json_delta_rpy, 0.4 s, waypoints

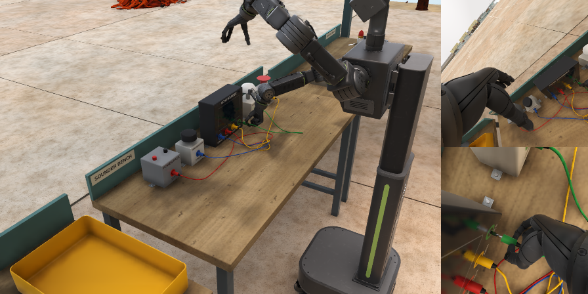R 613 -9 40, 37 72 -58, -5 -61 -79, 4, tips 16 27 90, 16 49 92, 5 38 53, -9 36 47, -18 35 42. L 528 213 535, 0 0 -100, -100 0 0, 81, tips 13 10 103, 18 -89 104, 3 -90 105, -11 -90 102, -24 -88 86. Base. Camera -290 1558 973, 49 -71 -50, -84 -55 -3

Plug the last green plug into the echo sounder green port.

{"right": {"position": {"x": 6.0, "y": -0.8, "z": 0.2}, "rotation": {"roll": -0.3, "pitch": -0.3, "yaw": -0.5}, "grip": 0.00, "thumb": {"thumb_x": 3.0, "thumb_y": 22.0, "thumb_z": -14.0}, "index": {"index_x": 4.0, "index_y": -20.0, "index_z": -15.0}, "middle": {"middle_x": 0.0, "middle_y": -0.5, "middle_z": 0.7}, "ring": {"ring_x": 0.3, "ring_y": -0.2, "ring_z": 0.1}, "little": {"little_x": 0.0, "little_y": 0.0, "little_z": 1.0}}, "left": {"position": {"x": 0.2, "y": -0.2, "z": -0.1}}, "base": {"forward": 0.1, "left": 0.0, "turn_left": 0.0}}
